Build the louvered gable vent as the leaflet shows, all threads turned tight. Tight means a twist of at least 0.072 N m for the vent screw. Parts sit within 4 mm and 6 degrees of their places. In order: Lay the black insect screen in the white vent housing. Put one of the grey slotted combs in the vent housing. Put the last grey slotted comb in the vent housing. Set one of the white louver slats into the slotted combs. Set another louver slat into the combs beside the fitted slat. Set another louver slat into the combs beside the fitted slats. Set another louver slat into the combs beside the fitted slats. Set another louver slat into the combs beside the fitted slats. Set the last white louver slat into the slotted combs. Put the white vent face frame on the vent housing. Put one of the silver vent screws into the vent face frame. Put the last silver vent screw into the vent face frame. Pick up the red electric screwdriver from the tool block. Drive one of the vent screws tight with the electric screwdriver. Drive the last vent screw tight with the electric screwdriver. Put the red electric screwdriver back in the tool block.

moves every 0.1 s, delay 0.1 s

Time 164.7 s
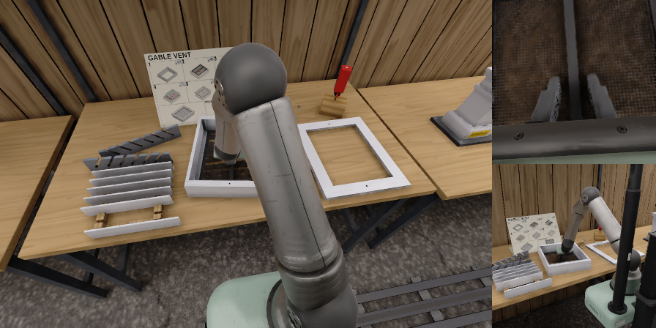C552 R489670397501579561600500498030e502544319

R499482499
R493472493499495499500
R483467487498488498500
R469469477497479498500
R457475470496471497500
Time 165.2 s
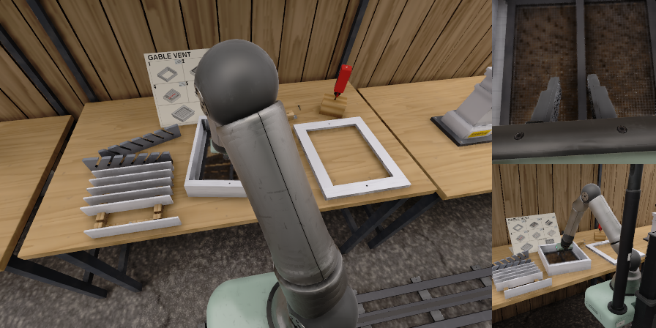C552 R483657393495581559599498511030e500536304

R449480470497466497500
R442483473498463498500
R438486480500462499500
R435488486502462501500
R433491492504463502500
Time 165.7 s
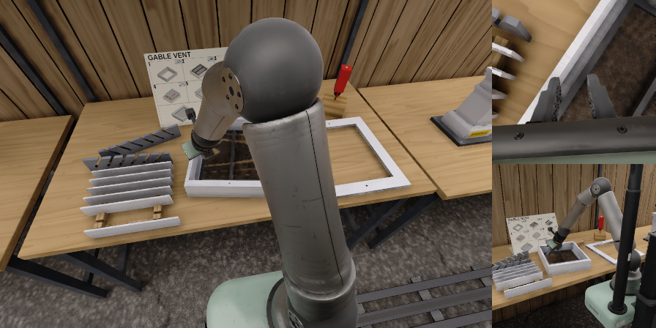C552 R453647379464583542571495570030e511532306

R433493497506465504500
R432497501507468505500
R434500506507471506500
R435503508508473506500
R438504510508476507500
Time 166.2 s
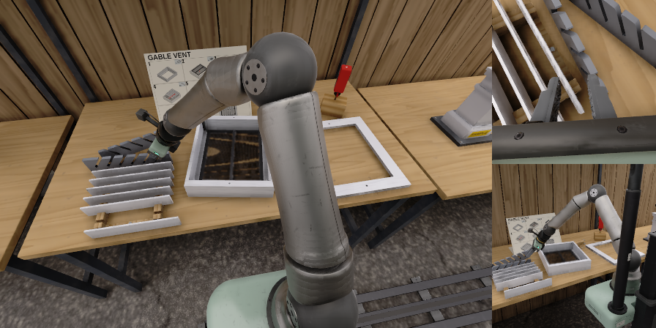C552 R420645378441577523523488597030e512543323

R446507510507480507500
R457511510505485506500
R473513508503491504500
R487514506502496502500
R495509504
